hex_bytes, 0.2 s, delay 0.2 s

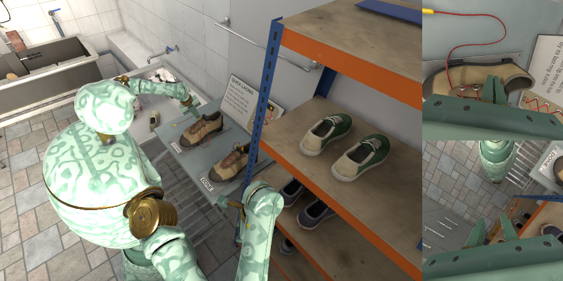R 75 687 246, -17 99 2, 14 0 99, 34. L -95 867 971, 36 92 12, 85 -38 36, 2. Base. Camera 974, -1 74 67, 100 2 0

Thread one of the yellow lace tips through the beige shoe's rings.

800800800800800800B0D8948557BA7DB90E9F2FFF800800800
